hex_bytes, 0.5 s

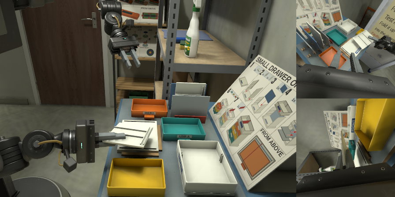R -62 388 492, 97 7 25, -2 98 -21, 4. L -46 267 793, 45 59 -67, -83 0 -55, 29. Base. Camera 1332, 2 46 89, 100 -4 0

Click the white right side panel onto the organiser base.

82060386B60B772313FFF800800800800800800BC5800800800
